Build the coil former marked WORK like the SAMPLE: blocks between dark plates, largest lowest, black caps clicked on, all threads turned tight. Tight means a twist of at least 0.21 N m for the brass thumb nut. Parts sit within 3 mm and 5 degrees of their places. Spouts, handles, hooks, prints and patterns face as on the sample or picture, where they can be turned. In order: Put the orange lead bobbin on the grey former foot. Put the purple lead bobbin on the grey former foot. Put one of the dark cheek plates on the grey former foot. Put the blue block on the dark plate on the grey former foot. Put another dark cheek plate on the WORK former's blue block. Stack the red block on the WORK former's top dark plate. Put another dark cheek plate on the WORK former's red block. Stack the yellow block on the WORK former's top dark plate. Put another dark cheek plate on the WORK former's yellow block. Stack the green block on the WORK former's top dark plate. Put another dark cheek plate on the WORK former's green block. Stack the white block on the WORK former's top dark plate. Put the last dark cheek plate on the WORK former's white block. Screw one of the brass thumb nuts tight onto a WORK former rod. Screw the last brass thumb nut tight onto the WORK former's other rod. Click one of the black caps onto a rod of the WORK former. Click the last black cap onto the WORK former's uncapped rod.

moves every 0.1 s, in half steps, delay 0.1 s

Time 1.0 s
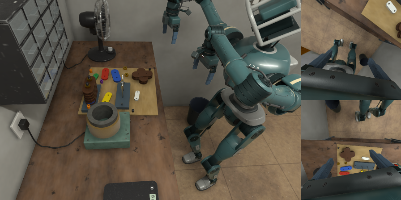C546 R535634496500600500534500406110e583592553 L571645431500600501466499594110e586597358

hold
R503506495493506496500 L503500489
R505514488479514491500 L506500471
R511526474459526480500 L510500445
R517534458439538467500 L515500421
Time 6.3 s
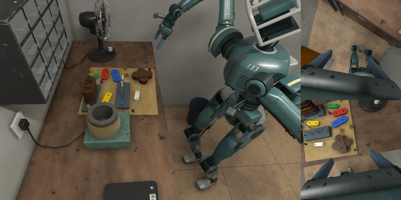C546 R519657520459591496491500600110e606569538 L587645356500600500465500594110e639618309

R499500498501500502500
R500500500
hold
B504502499
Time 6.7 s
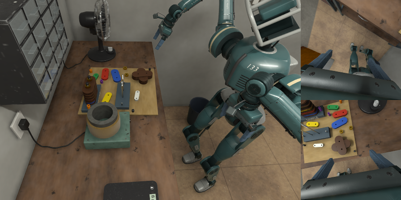C546 R519657520458591497491500600110e606568538 L587645356500600500465500594110e639618309

B513506498
B526512497
B537518495
B546523493
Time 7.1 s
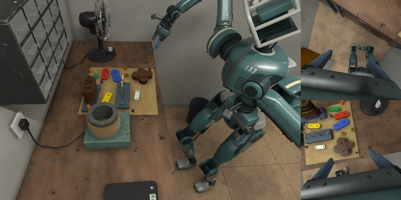C546 R511657512458591497492500600110e599569530 L576645347500600500467500594110e630618302

B552525492
B556527492
B557527492
B554526493
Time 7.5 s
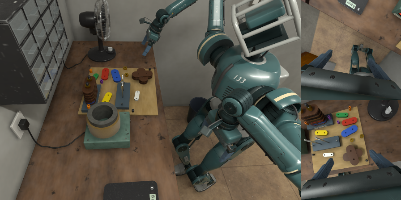C546 R496657498458591498494500600110e583569513 L558645332500600500469500595110e608618283

B549523493
B541519494
B531515496
B519510498
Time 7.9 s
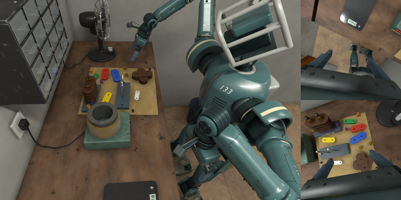C546 R482657485458591499496500600110e570569499 L541645318500600501470499595110e591618270

B508504499
hold
hold
hold
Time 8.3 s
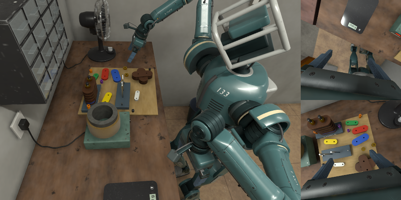C546 R481657485458591499496500600110e569568498 L540645318500600500470500596110e589618268

hold
hold
hold
hold
hold
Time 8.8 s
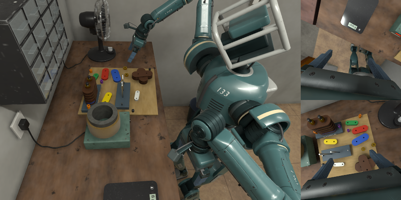C546 R481657484458591499496500600110e569569498 L540645317500600500470500595110e589618268

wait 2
R483510506e484510514
R470518510e471524527
R477516508e482534540
Re501542548
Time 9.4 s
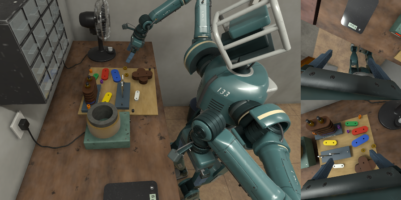C546 R477660486458591499496500600110e565573503 L540645317500600501470499595110e589618268

R500498500501500502500e511548551
Re508554550
Re506560551
Re503564547
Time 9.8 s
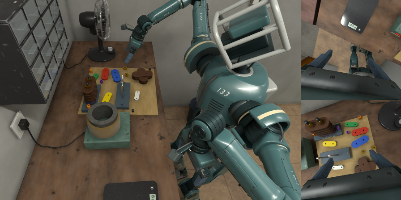C546 R477660486457590499496500600110e567585514 L540645317500600501470499595110e589618268

R500502500e500568544
Re497570541
R485510505500500500460e484566533
R450530515501500502460e455560522
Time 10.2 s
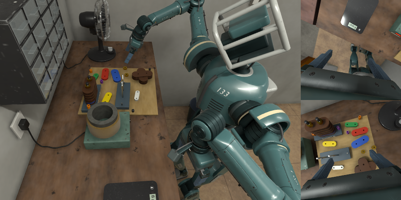C546 R476660486457590499496500600106e565599523 L540645317500600501470499595110e589618268

R420548525501500502460
R406556529501500502460
R409554531499498504460
R414548527500498506460
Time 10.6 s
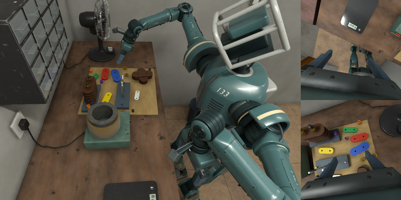C546 R460670491456590499496500600075e550615525 L540645317500600501470499595110e589618268

R418546527499500504461e437656494
R415550531499502504500e435672471
R406552529e430640450
R405556530501500504500
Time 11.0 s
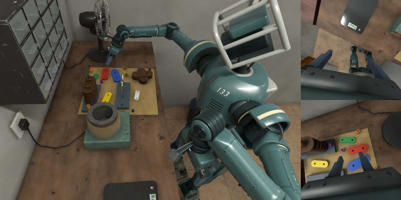C546 R442681498454589498497501600039e537647520 L540645317500600500470500596110e589618268

R404554528502500506500
R405552530502500506500
R407548531502500506500
R427538527502500506500
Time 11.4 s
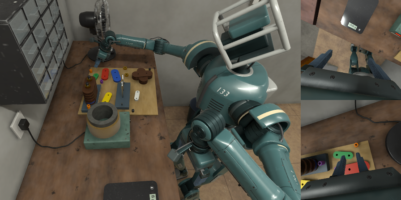C546 R423694504452588498497501600031e521657505 L540645317500600500470500595110e589618268

R449524519
R473510513501500504500
R489502506
hold
